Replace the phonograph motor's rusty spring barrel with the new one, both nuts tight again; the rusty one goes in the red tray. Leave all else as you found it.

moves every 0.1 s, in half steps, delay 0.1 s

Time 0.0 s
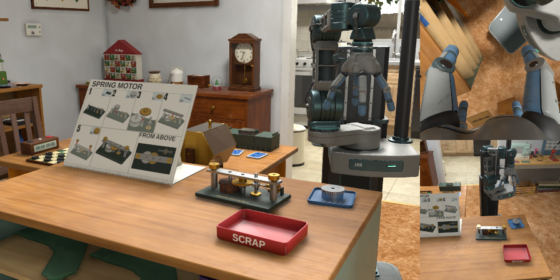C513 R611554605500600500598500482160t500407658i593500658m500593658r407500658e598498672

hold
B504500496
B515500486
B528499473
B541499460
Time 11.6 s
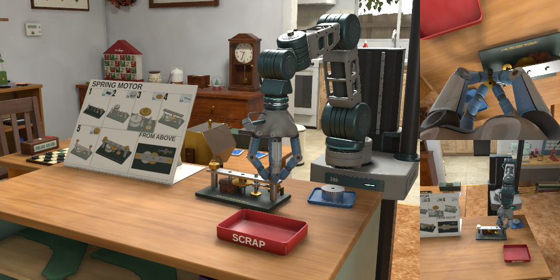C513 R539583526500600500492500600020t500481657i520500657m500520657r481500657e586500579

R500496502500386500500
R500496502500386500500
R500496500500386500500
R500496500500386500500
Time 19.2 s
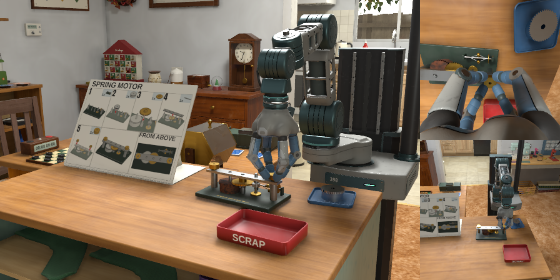C513 R539582526500600500537500407020t500481657i520500657m500520657r480500657e573500588

R502498500500386500500
R502498500500386500500
R502498500500386500500
R502498500500386500500
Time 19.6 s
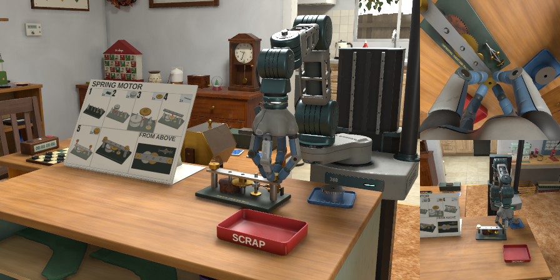C513 R539582526500600500594500465020t500481657i520500657m500520657r480500657e571500589

R502498500500386500500t500506497i491500496m500490496r509500496
R502498500500384500500t500500499i499500500m500501500r499500500
R502498502500410500500t500498500i502500500m500502500r498500500
R500500502500454500500t500496500i504500500m500504500r496500500
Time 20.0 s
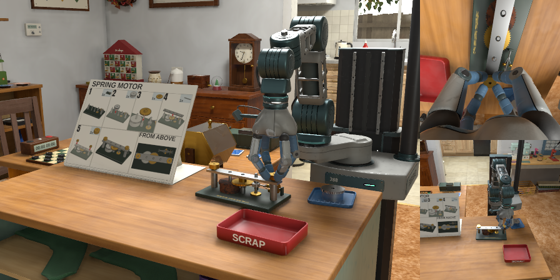C513 R539582526500600500589500546022t500480657i521500657m500521658r480500657e568501590

R500500500t500493500i507500500m500507500r493500500
Rt500493500i506500500m500506500r493500500
Rt500496500r496500500
Rt500499500r499500500
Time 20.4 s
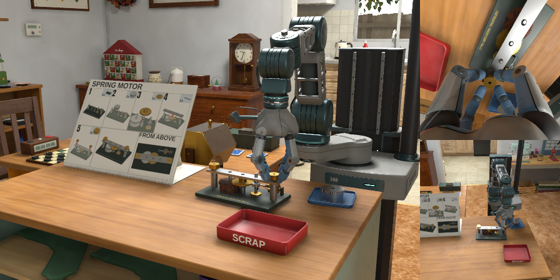C513 R539582526500600501578499563035t500472658i527500657m500527658r473500657e568501590

Rt500501500
hold
R500502500
hold
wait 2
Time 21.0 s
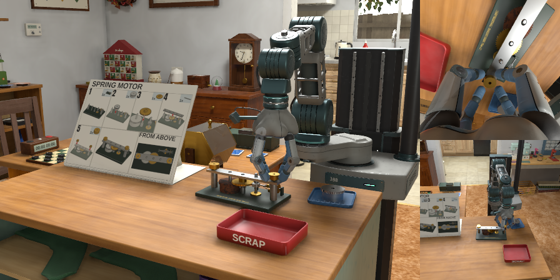C513 R539583526500600501578500563037t500472658i528500657m500528658r472500657e568501590

R500500500500546500500
R500500500500592500500
R500500500500614500500
R500500500500614500500
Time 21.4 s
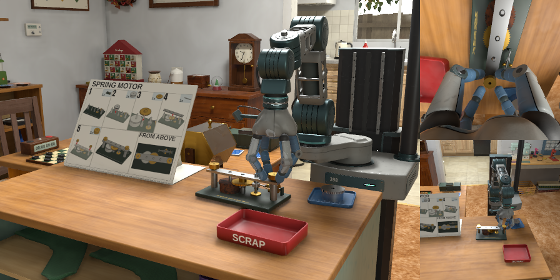C513 R539583526500600500597500525037t500472658i528500657m500528658r472500657e569501590

R500500500500614500500
R500500500500614500500
R500500500500614500500
R500500500500614500500
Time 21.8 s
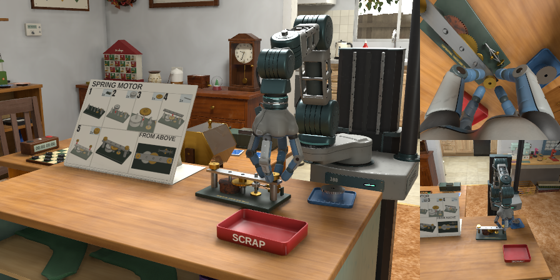C513 R539583526500600500584500445037t500472658i528500657m500528658r472500657e571500589

R500500500500616500500
R500500500500616500500
R500500500500614500500
R500500500500614500500
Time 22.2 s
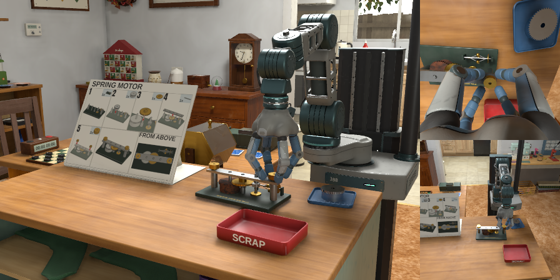C513 R539583526500600499515499401037t500472658i528500657m500528658r472500657e574500587

R500500500500614500500e508500494
R500500500500614498500
R500500500500614498500
R500500500500614500500
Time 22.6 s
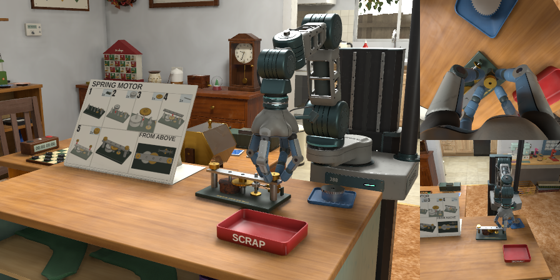C513 R539583526500600500437500422037t500472658i528500657m500528658r472500657e576499586

R500500500500614500500
R500500500500614500500
R500500500500614500500
R500500500500614500500
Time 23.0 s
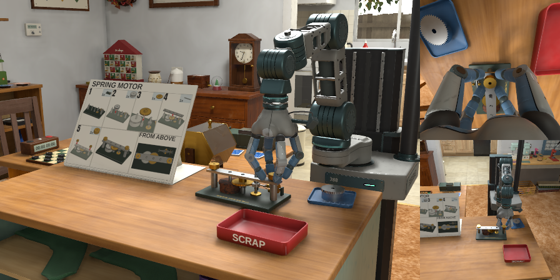C513 R539583526500600500400500494037t500472658i528500657m500528658r472500657e579499583

R500498500500614500500
R500500500500614500500
R500500500500614500500
R500500500500614500500t500505500i495500500m500495500r504500500
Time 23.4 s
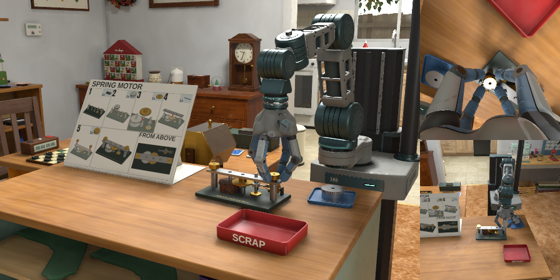C513 R539583526500600500429500570037t500472658i528500657m500528658r472500657e582500581

R500500500500612500500
R500500500500604500500t500505500i495500500m500495500r504500500
R500500500500568500500t500505500i495500500m500495500r504500500
R500500500500520500500t500505500i495500500m500495500r504500500
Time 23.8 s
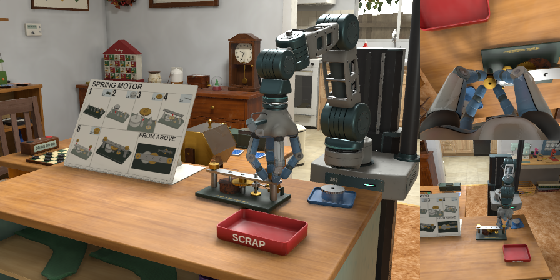C513 R539583526501600500497500600027t500477658i523500657m500523658r476500657e585500579

R500500500502460502500t500501500i495500500m500497500r504500500
R500500500502412502500t500502499i499500499m500498499r501500500
R500500500500390500500t500507497i492500496m500491496r507500497
R500500500500386498500t500511494i485500492m500484492r513500493
